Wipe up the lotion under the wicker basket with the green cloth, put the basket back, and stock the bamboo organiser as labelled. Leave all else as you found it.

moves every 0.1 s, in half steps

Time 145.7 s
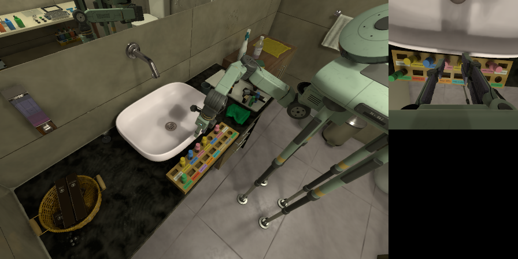C552 R520675388485598512558499582037e577625457

R554502598501476494500
R552502602501476494500
R552502602500476496500
R555504601500476496500e571520588
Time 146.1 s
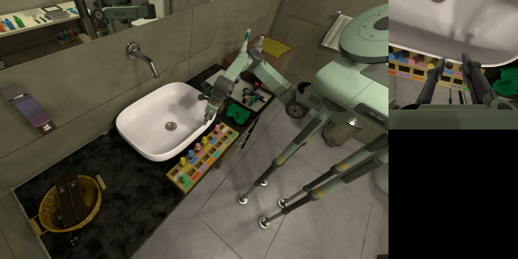C552 R532675409485598509542498591037e591626478

R554502598501476494500e571526580
R551502599501476494500
R552502602501476494500
R552502597501478494500
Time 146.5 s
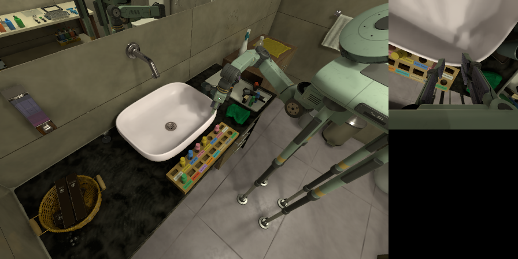C552 R543675430487599507525496597037e608631494

R552502597500478496500e596512554
R553502600500476496500e605500545
R552500597500476496500e599508538
R552500597501476494500e594514531
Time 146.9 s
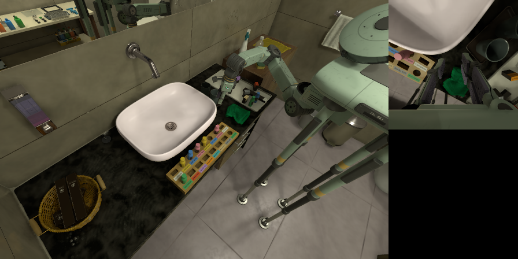C552 R554675451489599505508496600037e629633504

R553502600501476494500e600502522
R551500599500476496500e597500514
R551500599500476496500e586510509
R553500600500476496500e588498501
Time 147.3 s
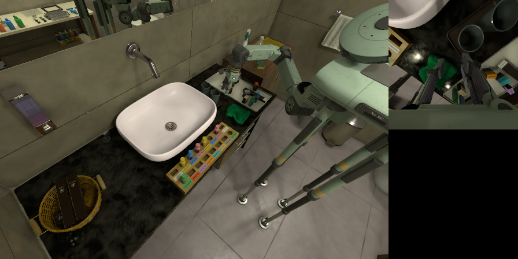C552 R565675473491600502490497599037e651635508

R552500597502476496500e581494496
R552500597502478496500e571502495
R551502599500476496500e567490489
R551500599500476496500e561492489
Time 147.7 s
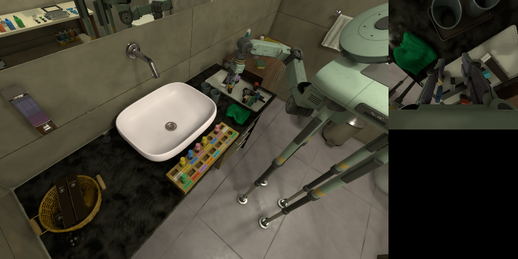C552 R575675492493600501475497597037e667634507

R552498597502476496500e549500490
R552500597503476495500e546488486
R553502600503476495500e537486486
R553502600502474496500e528502493
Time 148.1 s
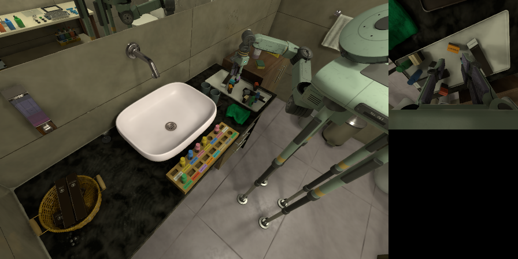C552 R586675513496600500457498590037e678633505

R550508596500470496500e519512498
R549516594501470494500e514490493
R546528586502478496500e514492493
R539536573503488499500
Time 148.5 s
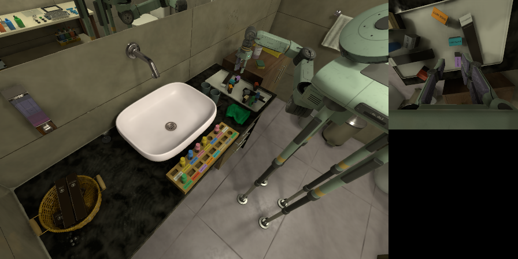C552 R599679536500600499439500579037e682633504

R523542546503494499500
R509536519
R500522504
hold
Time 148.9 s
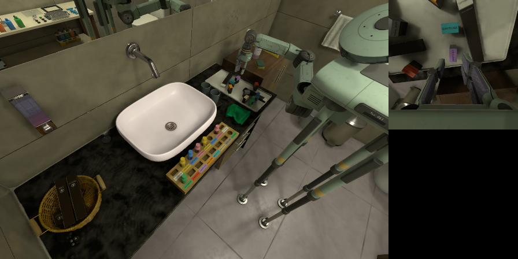C552 R602686542500600500437500577037e683637504

R498500499500500500500
hold
hold
hold
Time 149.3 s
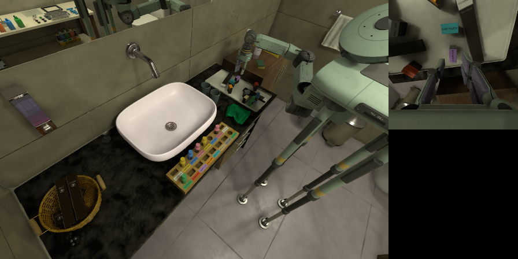C552 R602686542500600500437500577037e683637504

hold
hold
R500516500
R502534501
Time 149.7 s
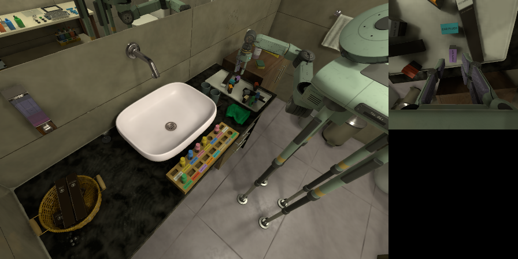C552 R602687542500600500437500577037e683638504

R502554501
R501562498
R501556498
R500542500
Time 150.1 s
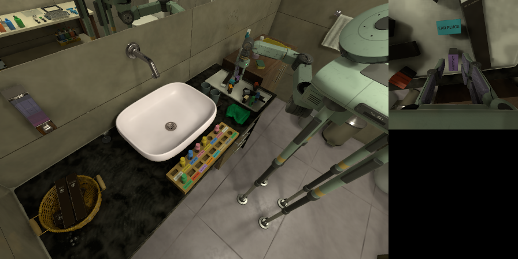C552 R602698542500600500437500577037e684643505

R500522500
hold
hold
R500500500500500500480
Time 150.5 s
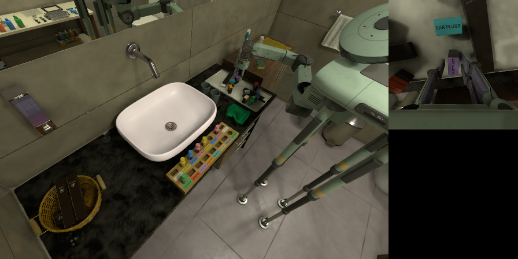C552 R602702542500600500437500577037e684645505

hold
hold
hold
hold
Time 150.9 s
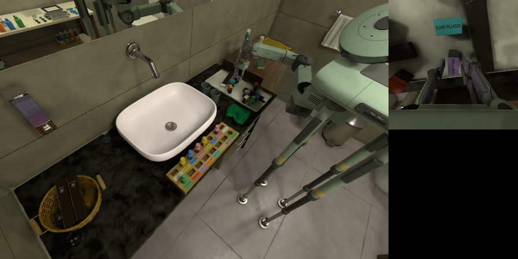C552 R602702542500600500437500577034e684645505

hold
hold
hold
hold
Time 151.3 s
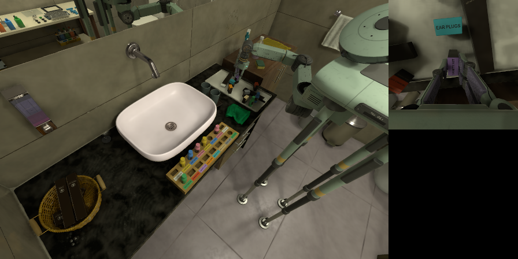C552 R602702542500600500437500577021e684645505

R500500500500500500496
hold
hold
hold
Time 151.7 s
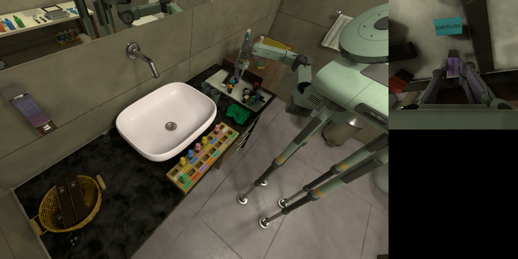C552 R602702542500600500437500577021e684645505

hold
R500484500
R498462499
R497432492
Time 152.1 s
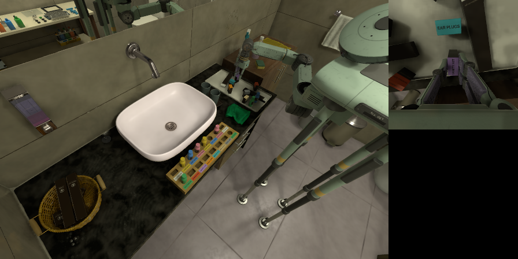C552 R602698542500600500437500577021e684643505

R492412483
R486406465
R477412445
R468428427499498502500
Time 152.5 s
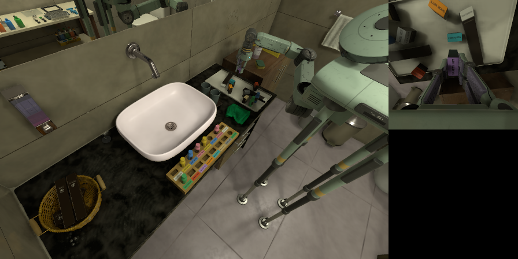C552 R599679535500600501437500577021e682633503

R462448416498496504500
R460466406
R458478401499498502500
R457490398500498504500
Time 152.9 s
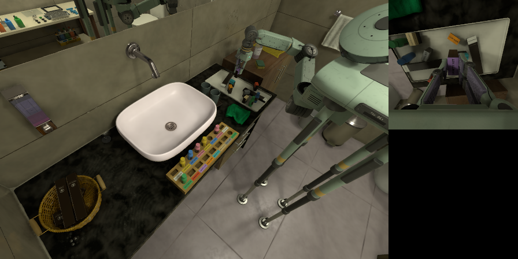C552 R590670515498600501435498576021e679627502

R456494396500496504500
R457496398498496504500
R456496400498498504500
R456498400498498504500
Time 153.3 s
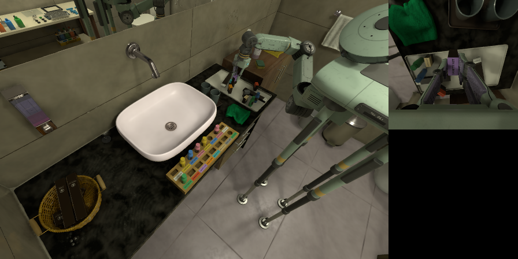C552 R581669493496600501433496575021e672623502

R456496400
R455496397498498504500e431506512
R455496397500496504500e426510512
R456498400e424496502
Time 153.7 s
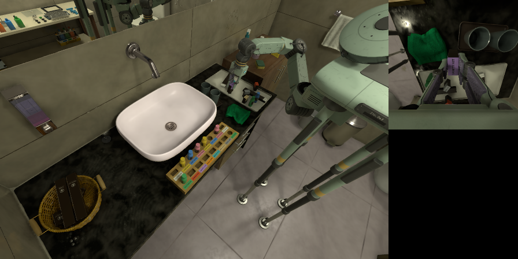C552 R573668474494600501432495574021e659621504

R456496396499498502500e407504501
R457496398498498504500e409506497
R456496400500498504500e403506490
R457494398500498504500e398506481
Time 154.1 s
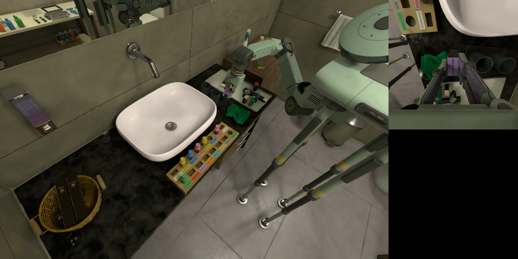C552 R562667449491600502431493572021e638621502

R456496396498496504500e402494470
R457496398498496504500e401496462
R457494398500498504500e396506458
R455496397500498504500e403498448
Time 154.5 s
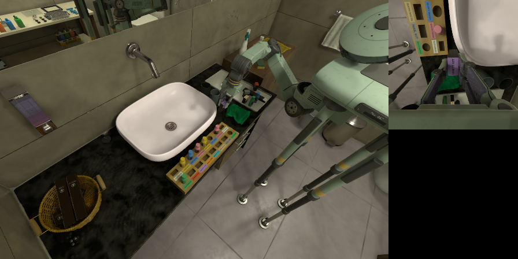C552 R553666427489599502430491571021e616621495

R455496397e411490441
R456496400500498504500e408508437
R457496398500498504500e410512432
R457498398500496504500
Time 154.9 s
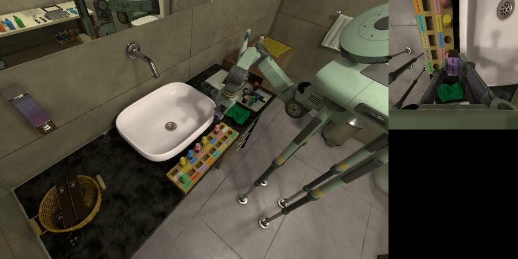C552 R544666405487599502429490570021e596621480

R457494398
R457496398498498504500
R455498397500498504500
R455506397499496506500
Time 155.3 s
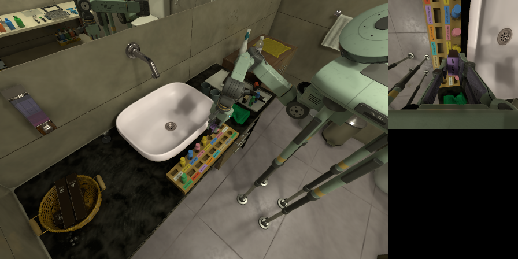C552 R534665383486599502428488568021e583619461

R456514400499496506500
R462530412
R465544424500498504500
R472558441
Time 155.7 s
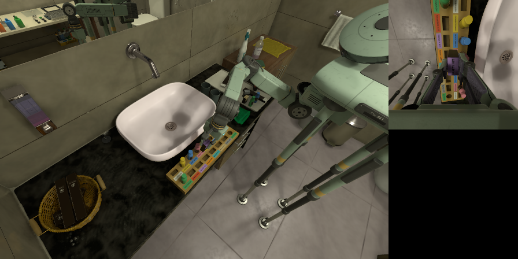C552 R526671363483599502427486567021e574621443

R480566458
R487572476
R493572488
R496564494
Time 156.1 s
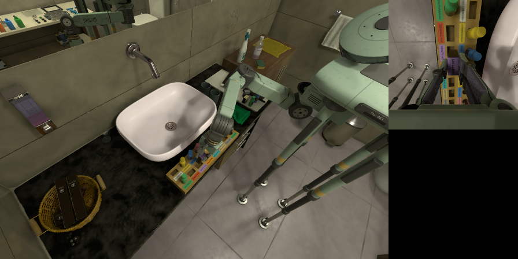C552 R523686356482598502427485567021e570628438

R498546499
R500522500
R501506503
hold
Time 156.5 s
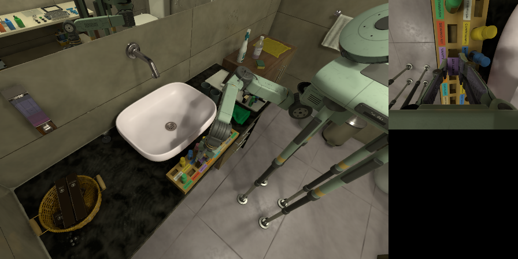C552 R523692356482598502427485567021e569631438

hold
hold
hold
hold
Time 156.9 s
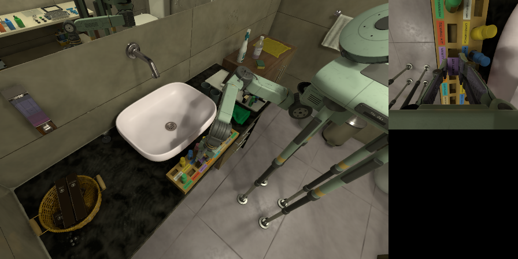C552 R523692356482598502427485567021e569631438

R498508499
R498514499
R502514501
R506508501
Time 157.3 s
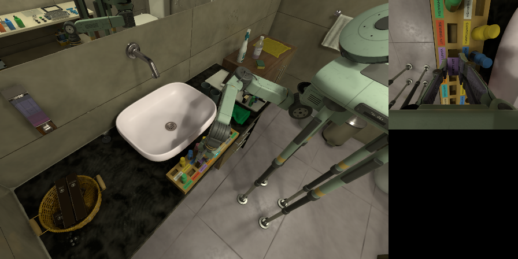C552 R523694356482598502427485567021e569632438

R504504500
R502504501498500499500
R496508500498500490500
R490512502498500481500
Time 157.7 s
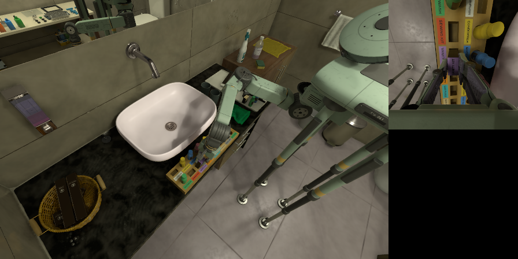C552 R523695356485599501426488567021e568633438

R487514500498500475500
R488516501498500477500
R494518499500500487500
R497516501
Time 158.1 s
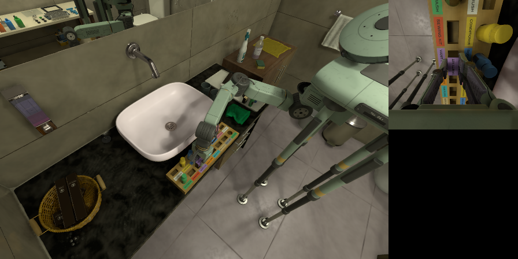C552 R521699356500600500426500567021e566638434

R500510500
hold
hold
R500500500500500500516
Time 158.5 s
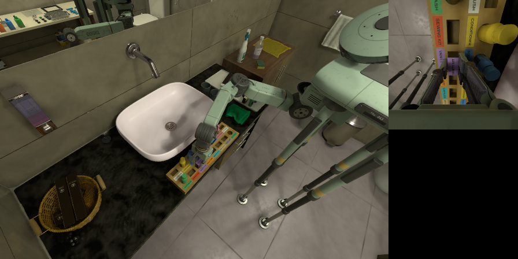C552 R521700356500600500426500567021e566639434

hold
hold
hold
hold
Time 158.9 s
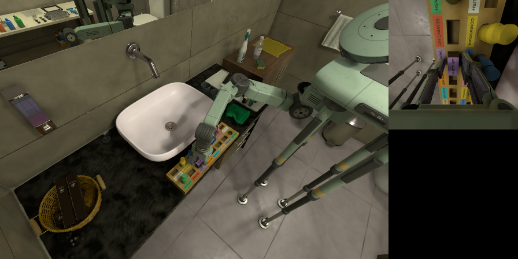C552 R521700356500600500426500567037e566639434

hold
hold
hold
R500484500
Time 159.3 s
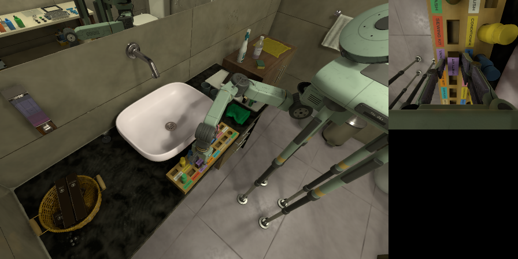C552 R521700356500600500426500567037e566639434

R501464503
R511440518
R523426540500498500500
R537434563500494500500
